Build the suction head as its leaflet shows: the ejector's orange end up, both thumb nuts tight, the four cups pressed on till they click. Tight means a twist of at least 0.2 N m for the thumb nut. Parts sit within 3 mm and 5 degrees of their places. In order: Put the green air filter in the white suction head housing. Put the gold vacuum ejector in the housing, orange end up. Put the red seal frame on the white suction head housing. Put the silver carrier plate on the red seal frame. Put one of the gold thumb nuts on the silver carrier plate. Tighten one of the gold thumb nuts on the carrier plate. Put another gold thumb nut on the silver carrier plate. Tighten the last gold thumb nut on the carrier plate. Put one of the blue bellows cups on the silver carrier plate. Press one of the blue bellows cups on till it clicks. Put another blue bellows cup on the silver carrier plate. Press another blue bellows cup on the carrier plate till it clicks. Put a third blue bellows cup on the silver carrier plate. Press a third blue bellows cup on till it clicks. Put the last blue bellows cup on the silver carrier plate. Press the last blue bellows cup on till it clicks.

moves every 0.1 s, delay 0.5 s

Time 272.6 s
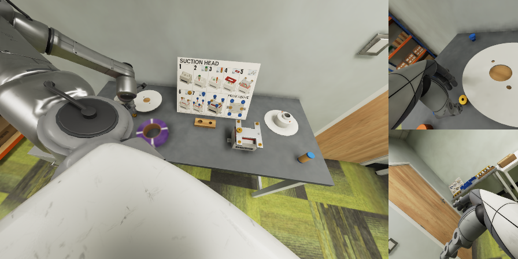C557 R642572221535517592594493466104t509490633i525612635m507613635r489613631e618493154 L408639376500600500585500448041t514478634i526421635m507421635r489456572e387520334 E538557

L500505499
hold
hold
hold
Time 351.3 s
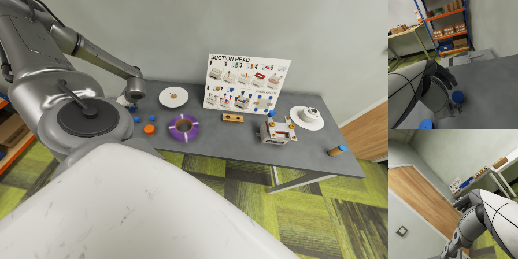C557 R642572221535517592594493466104t509490633i525612635m507613635r489613631e618493154 L403645384495594532599500515043t514479634i526420635m507419635r489457571e397526346 E538557

L500500499
L500500499t500499501i500502501m500503500
Lt501496501i500504501m500505500
Li500505500m500505500
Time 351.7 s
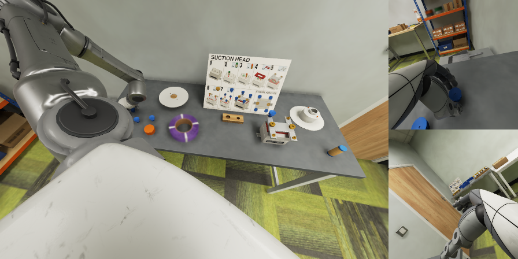C557 R642572221535517592594493466104t509490633i525612635m507613635r489613631e618493154 L403647384495594533599500515043t514479634i526420635m507419635r489457571e398527348 E538557

Lt501495500i500507500m500505500
Lt501495500i500507500m500505500
Lt501495500i500506500m500505500
Lt501495500i500507500m500505500
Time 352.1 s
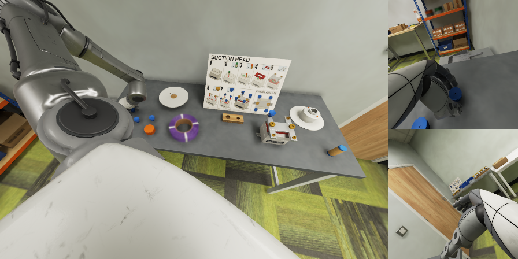C557 R642572221535517592594493466104t509490633i525612635m507613635r489613631e618493154 L403647384495594532599500515040t514478634i526421636m507422636r489457571e398527348 E538557

Lt501495500i500507500m500505500
Lt500500499i499502500m500505500
Li499501499m500506500
Lt501493499i499507498m500502499
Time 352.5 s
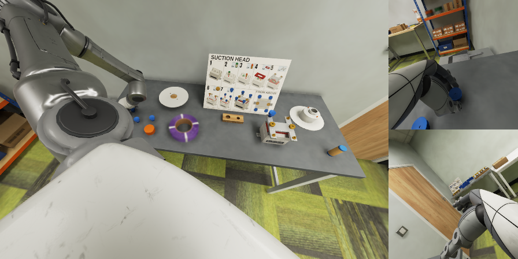C557 R642572221535517592594493466104t509490633i525612635m507613635r489613631e618493154 L403647384495594532599500515028t515473634i526429636m507427636r489457571e398527348 E538557

Lt502486498i499509498m500502498r500499498
Lt502484497i499509498m500503498r500500497
Lt501485497r500500497
L500498499t501487496i498509497m499505498r500500497
